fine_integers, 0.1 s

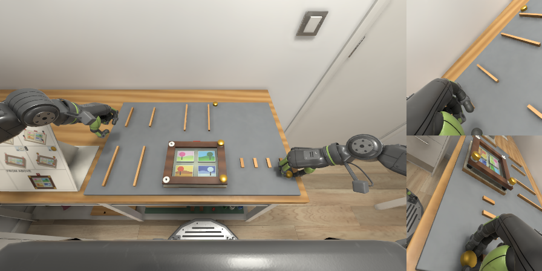R 316 -316 29, -1 1 -100, 28 96 0, 20, tips 15 28 124, 24 63 126, 6 62 126, -9 41 63, -21 39 57. L 439 325 136, -1 0 -100, -97 25 1, 14, tips 17 -26 106, 17 -67 108, 6 -44 74, -10 -40 66, -21 -39 60. Base. Head 0 54. Camera 94 0 570, 59 0 -81, 0 -100 0
31614,-31616,2926,-4396,-30996,-59,1953,1520,2794,12425,2357,6280,12559,629,6214,12570,-946,4073,6303,-2110,3908,5710,43900,32543,13553,19157,-24826,-51,1414,1703,-2644,10614,1713,-6743,10806,647,-4373,7367,-960,-3983,6578,-2142,-3865,6003,0,0,0,-25,9422

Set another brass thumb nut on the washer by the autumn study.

31668,-30557,5083,-4396,-31012,-63,437,1597,3785,12205,2272,5746,12408,604,5635,12379,-1048,4077,6043,-2038,3957,5546,43879,32563,13562,19152,-24819,-44,1438,1709,-2635,10615,1706,-6726,10806,647,-4380,7360,-963,-3977,6569,-2123,-3859,6006,-12,-12,2,-1,9415
